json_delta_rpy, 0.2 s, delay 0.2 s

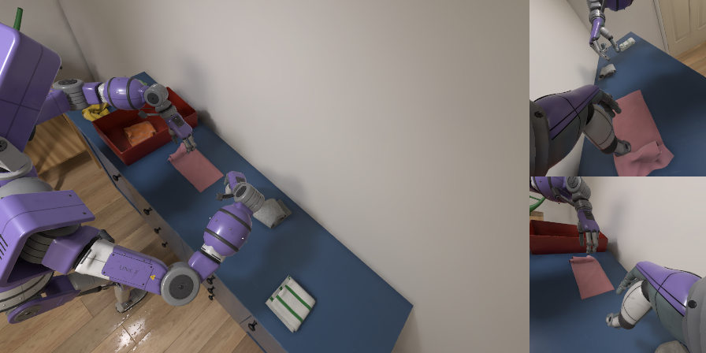R 527 -287 143, -15 28 -95, 74 67 8, 26, tips 15 18 124, 15 75 125, 6 43 74, -10 40 66. L 553 -2 108, 0 -4 -100, -18 98 -4, 56, tips 15 -11 124, 23 -83 126, 6 -82 125, -10 -40 66. Base. Camera 180 -614 1000, 49 26 -83, 67 -73 16

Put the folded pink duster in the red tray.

{"left": {"position": {"x": 2.4, "y": -7.1, "z": -12.3}, "rotation": {"roll": -0.1, "pitch": -0.1, "yaw": -2.1}}}
